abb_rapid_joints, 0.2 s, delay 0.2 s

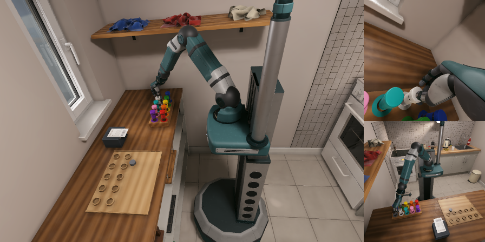R joints 41 39 102 1 0, 531 -383 131, 1 -1 -100, 76 -65 2, 11, tips 16 37 123, 22 68 127, 4 58 124. Torso joints 727. Base. Camera 118 817 870, 16 -76 -62, -99 -13 -10
MoveAbsJ [40.6,39.1,102.5,0.7,0.0], vmax, fine, tool0;
g_MoveTo 11.3;
Set_thumb [15.7,37.0,123.4];
Set_index [21.6,68.3,127.2];
Set_middle [4.3,58.3,124.3];
Set_torso [726.8];
Set_base [0.0,0.0,0.0];

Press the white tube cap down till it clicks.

MoveAbsJ [40.5,36.6,103.7,2.5,-0.1], vmax, fine, tool0;
g_MoveTo 64.8;
Set_thumb [15.1,-4.1,122.5];
Set_index [21.4,74.7,125.2];
Set_middle [3.8,77.7,125.2];
